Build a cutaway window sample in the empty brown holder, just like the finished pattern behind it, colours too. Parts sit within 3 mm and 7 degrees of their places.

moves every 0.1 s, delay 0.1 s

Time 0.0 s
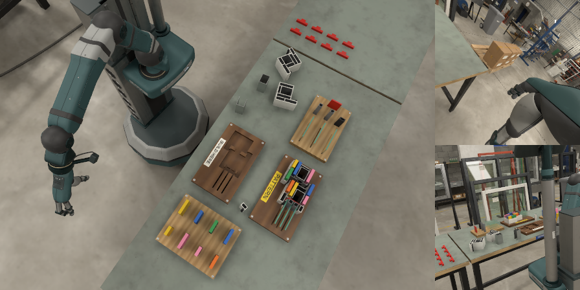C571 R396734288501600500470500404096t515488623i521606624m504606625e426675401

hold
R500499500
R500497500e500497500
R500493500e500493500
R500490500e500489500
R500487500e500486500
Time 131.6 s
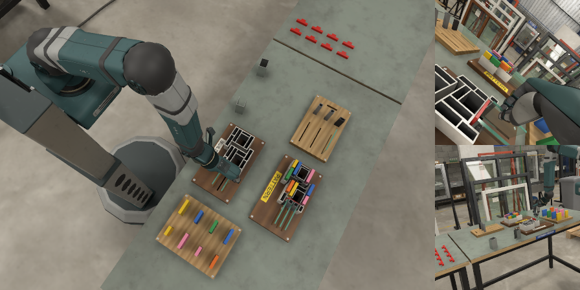C571 R521755311513599501585489449000t515540625i521554625m504555625e473619330

R501501501
R501503502500499501500
R501505501
R501505501
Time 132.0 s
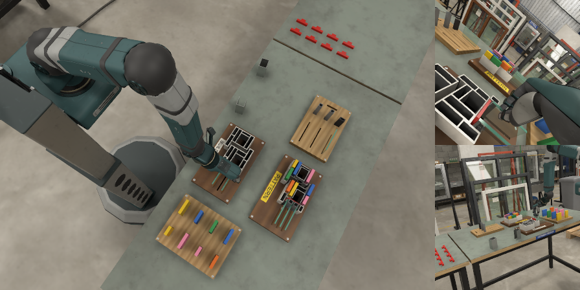C571 R521756312512599501586490450000t515540624i521554625m504554626e473620330

hold
hold
R500500500500500501500
hold
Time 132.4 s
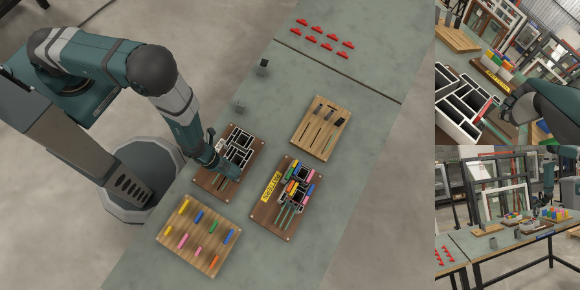C571 R521757312512599501586490450000t515540624i521554625m504554625e474621330

hold
Rt500510497i499493497m501498499
Rt500503499i500498499m500499500
Rt500499500i500501500m500501500
Rt500497500i500503500m499503500
Rt500495500i500505500m500505500
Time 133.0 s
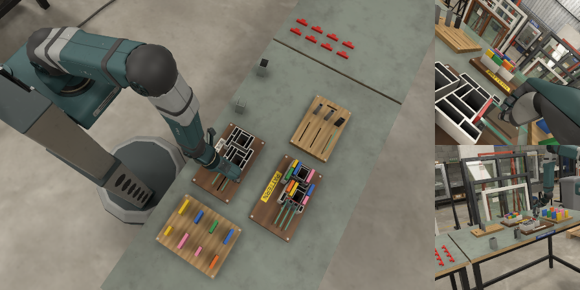C571 R521757312511599501586491450002t515538625i521556626m504555626e474621330

Rt500494500i500506500m500506500
Rt500496500i500504500m501504500
Ri500501500m500501500
R500499500
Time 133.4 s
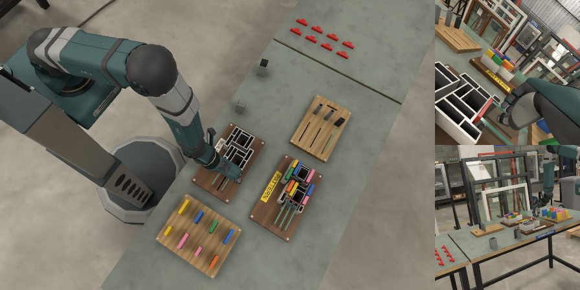C571 R521757312511599501586491450013t515533625i521561625m504561626e474621330

R500493500
R500485499
R502478496
R505476490m501500500
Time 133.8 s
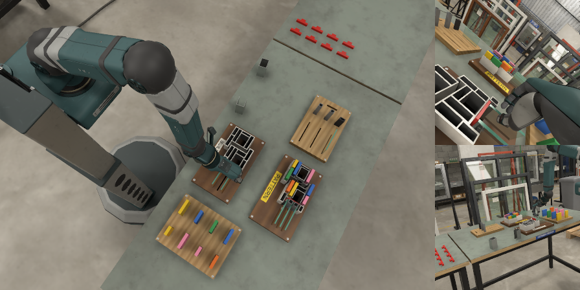C571 R521754312511599501586491450012t515533625i521561625m504561626e473618330

R512484478499501502500
R518493465499502503500
R521498458498502503500
R522498457498501503500
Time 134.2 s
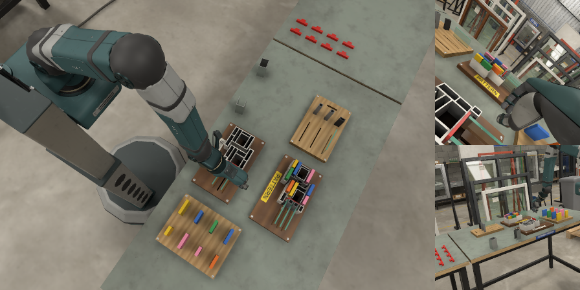C571 R526747302509600499585492449012t515533625i521560625m504561626e469613328

R521497457498501503500
R520497458498501502500
R520498457498501502500
R521497456498500502500
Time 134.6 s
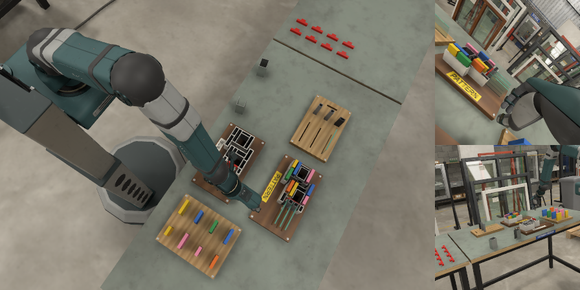C571 R535746284504600497585495447012t515533625i521560625m505561626e469619322

R521497457498500503500
R521498458498500503500
R521498458498499502500
R521497457497499502500
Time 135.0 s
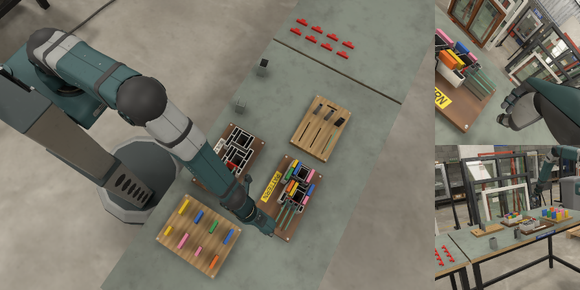C571 R544745265499600494585498447012t515533625i521560625m505561626e469629316

R521497457498499502500
R519498461498499502500
R511499475
hold
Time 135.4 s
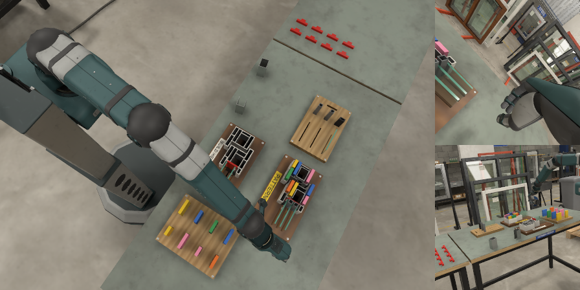C571 R553744246494599492586500448012t515533625i521560625m505561626e469647311

hold
hold
R501500500500500500500
B504500500
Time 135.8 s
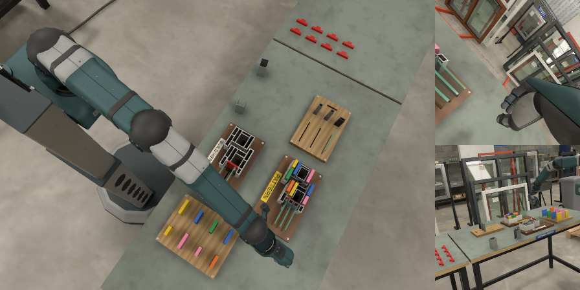C571 R554744244495599491586500448012t515533625i521560625m505561626e469651310

B511500500
B519500500
B527500500
B535500500
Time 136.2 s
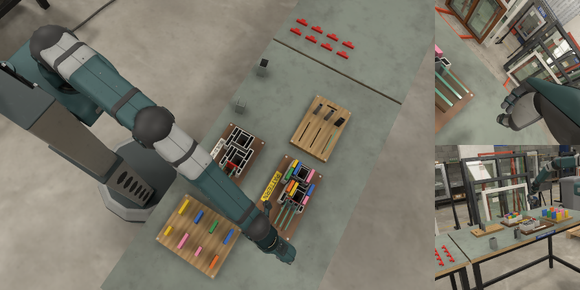C571 R556744248495599491586500448012t515533625i521560625m505561626e472651314

B542500500
B548500500
B553500500
B558500500
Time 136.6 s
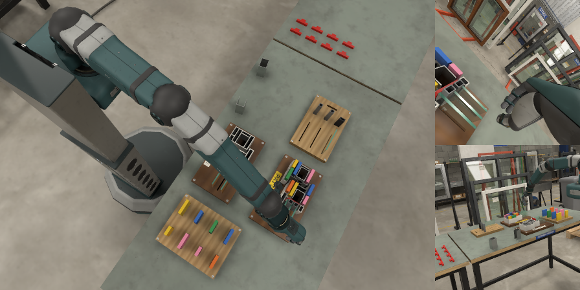C571 R566744263495599491586500448012t515533625i521560625m505561626e481651329

B563500500
B566500500
B568500500
B569500500
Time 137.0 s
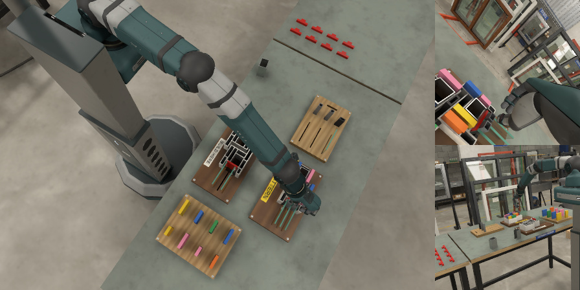C571 R580744287495599491586500448012t515533625i521560625m505561626e495651352

B570500499
B570500499
B569500500
B567500500
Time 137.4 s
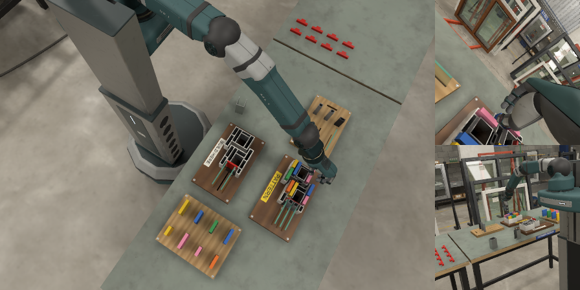C571 R596744313495599491586500448012t515533625i521560625m505561626e511651378

B563500500
B559500500
B554500500
B549500500
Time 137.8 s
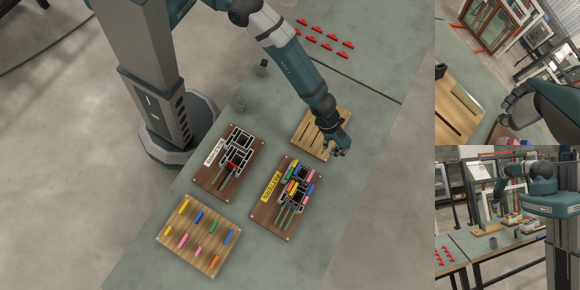C571 R611744337495599491586500448012t515533625i521560625m505561626e526651402

B543500500
B536500500
B528500500
B521500500
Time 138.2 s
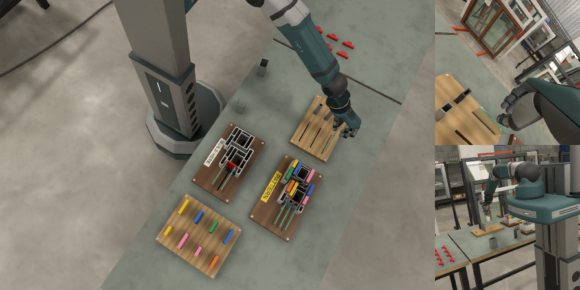C571 R621744354494599491586500448012t515533625i521560625m505561626e537651421

B513500500
hold
hold
hold
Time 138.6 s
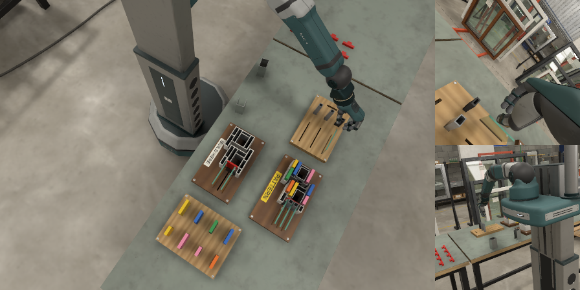C571 R624744358494599491586500448012t515533625i521560625m505561626e539651424

R497513496t500496500i500504500m500504500
R496525492499501500500
R496527491
R496522492
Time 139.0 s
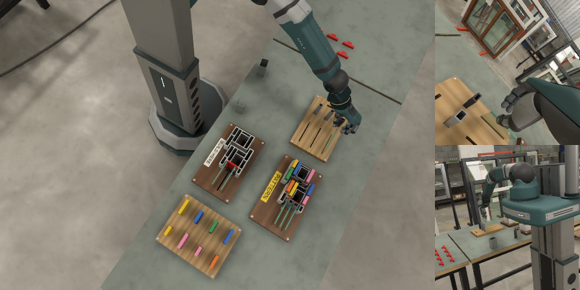C571 R623749356494599491585500448018t515530625i521563625m504563626e538657423

R497517496
R499512498
R500507499
R499503500500500500500
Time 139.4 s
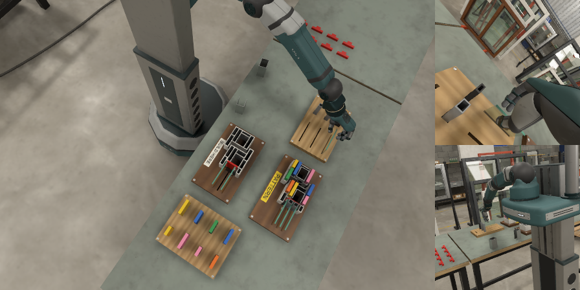C571 R622758354494599490585500447020t515529625i521564625m504564626e537669423

hold
R500499500
hold
hold
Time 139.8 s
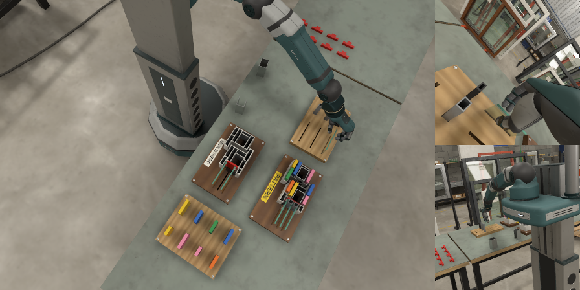C571 R621758354494599490585500447020t515529625i521564625m504564626e537669423

hold
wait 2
R500500501
hold
hold
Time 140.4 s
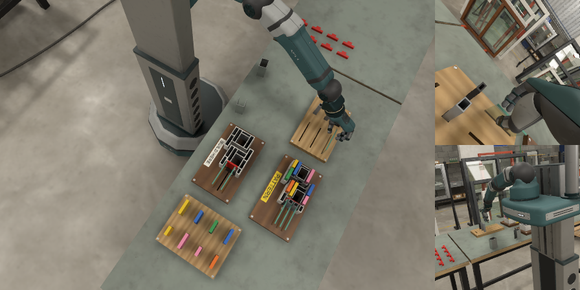C571 R622758354494599490585500447020t515529625i521564625m504564626e537668423

hold
Rt500507500i500495500m500494500
hold
Rt500506500i500494500m500494500
Rt500506500i500494500m500494500
Rt500505500i500494500m500494500
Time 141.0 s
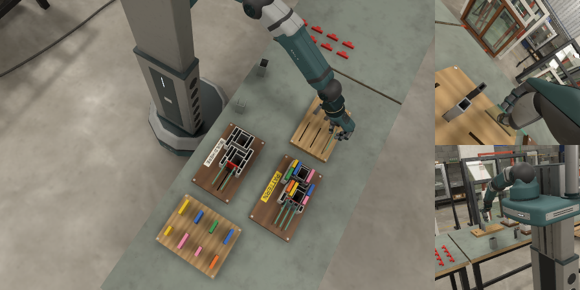C571 R622758354494599490585500447009t515535625i521560626m504559626e537668423

Rt500505500i500494500m500494500
Rt500502499i500497499m500499499
Rt501507497i500496498m500498498
R500500500t501512495i500494497m500497497
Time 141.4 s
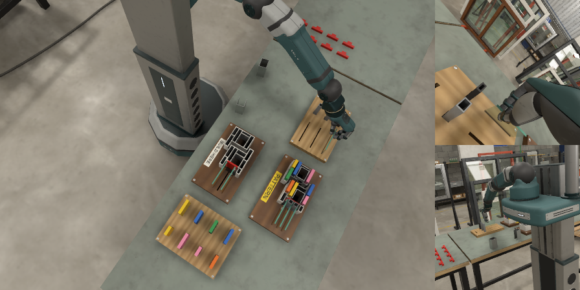C571 R622758354494599490585500447001t515538625i521554626m504554626e537668423

Rt502514495i499493497m500495498
R500495500
R500489501i499492497
R500481501
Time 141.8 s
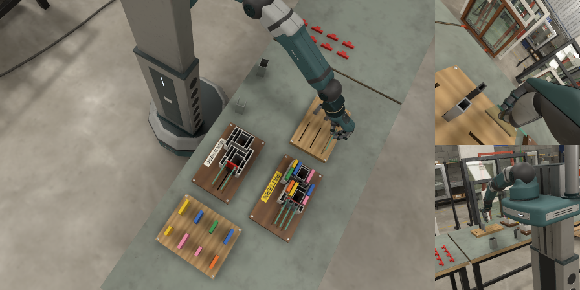C571 R622757354494599490585500447000t515540624i521554625m504554626e537667423

R500474500
R500466500
R499459500
R497456504
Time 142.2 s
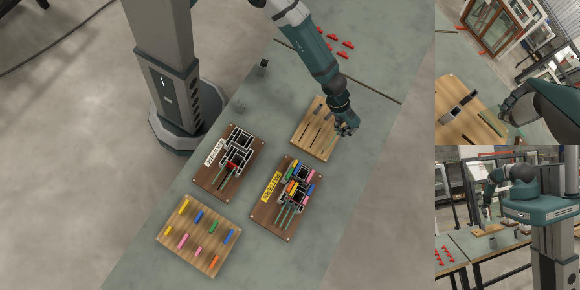C571 R622746354495599490585499447000t515540624i521554625m504554626e538654423

R493458510500500499500
R486468521500501498500
R478484532501502497500
R473496539501502496500
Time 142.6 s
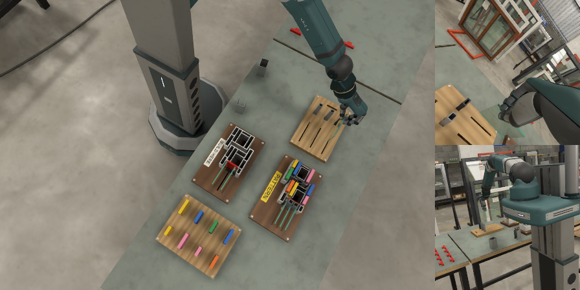C571 R619729359497599490585497447000t515540624i521554625m504554626e536631425

R472500542501501496500
R473501542501501496500
R473501542501501496500
R472501542501501495500
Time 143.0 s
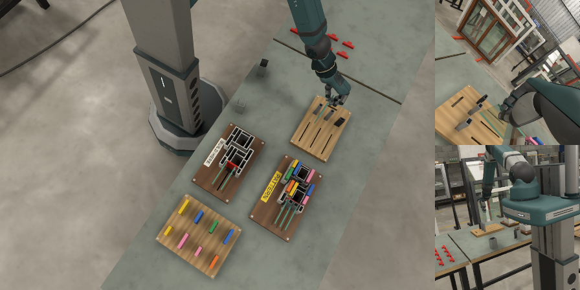C571 R607728377503599490583492445000t515540624i521554625m504554626e532613432

R473500542501501495500
R473501542501500496500
R473501541502500496500
R473501541502500496500
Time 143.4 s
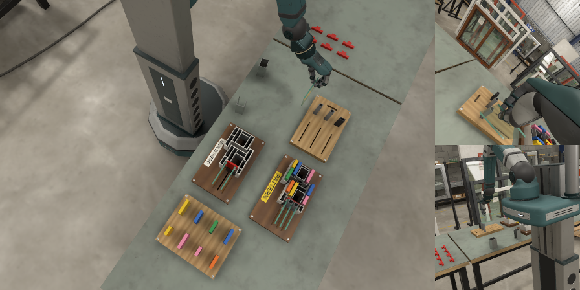C571 R595728395511599491582485444000t515540624i521554625m504554626e529603438

R473501542502500495500
R473501542502499495500
R474501542501498495500t501512496m500495497
R480500532501499496500
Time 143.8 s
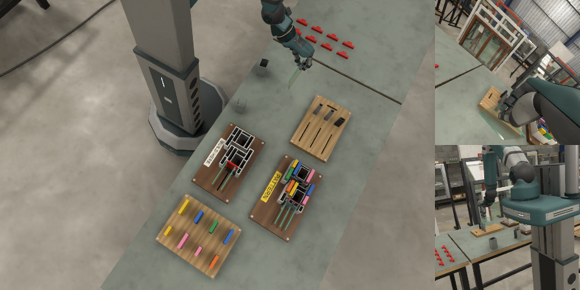C571 R583728414519598493580480444000t515540624i521554625m504554626e528598444

R491500515
R499500504
hold
hold
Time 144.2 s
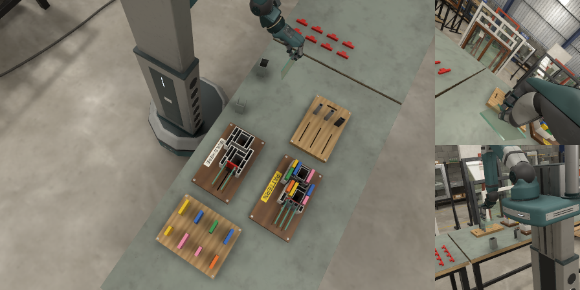C571 R578728422523597494580478445000t515540624i521554625m504554625e528597446

hold
R500500500
B497500500
B489500500
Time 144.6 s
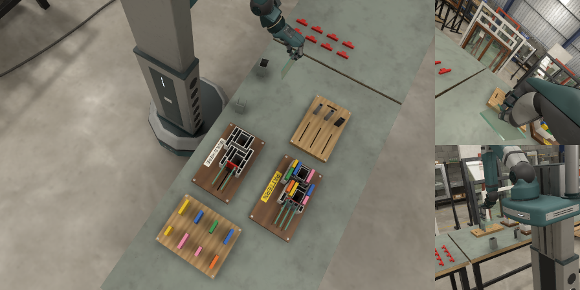C571 R578728422522597494580478445000t515540624i521554625m504554625e528597446

B480500500
B472500500
B465500501
B458500501
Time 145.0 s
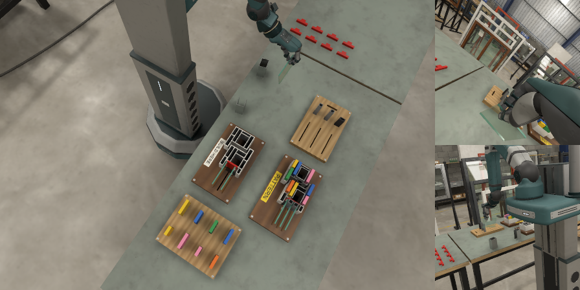C571 R574728415522597494580478445000t515540624i521554625m504554625e524597439

B452500501
B446500501
B441500501
B437500501
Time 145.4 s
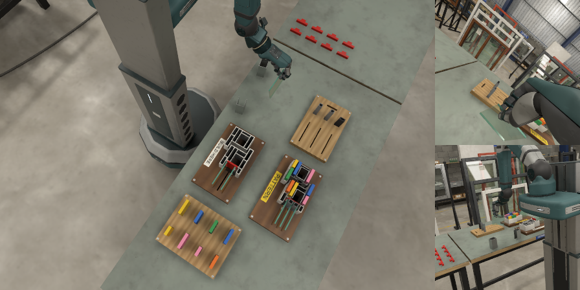C571 R564728398522597494580478445000t515540624i521554625m504554625e513597422

B433500501
B431500501
B430500501
Rt500512496 B430500501
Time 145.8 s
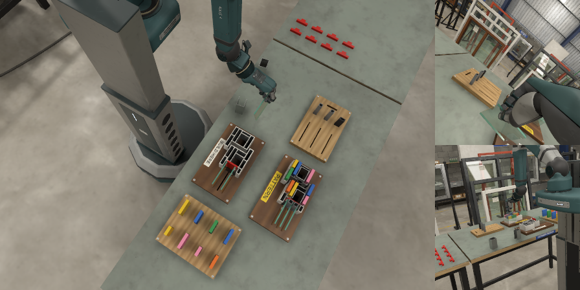C571 R549728374522597494581478445000t515540624i521554625m504554625e498597397

B431500501
B432500501
B435500501
B439500501
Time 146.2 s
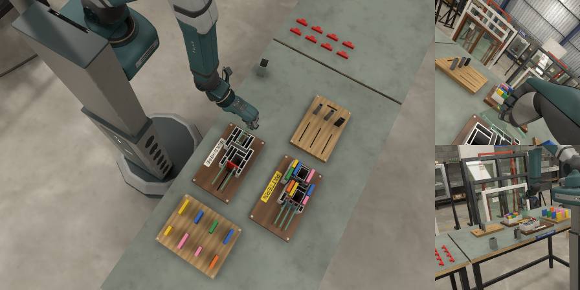C571 R533728348522597494581478445000t515540624i521554625m504554625e482597371

B443500501
B448500501
B454500501
B461500500
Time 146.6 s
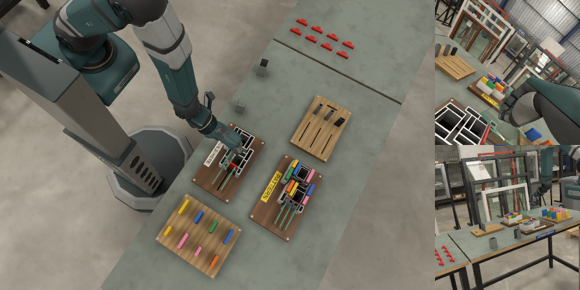C571 R519728324522597494581478445000t515540624i521554625m504554625e467597346

B468500500
B476500500
B483500500
B491500500
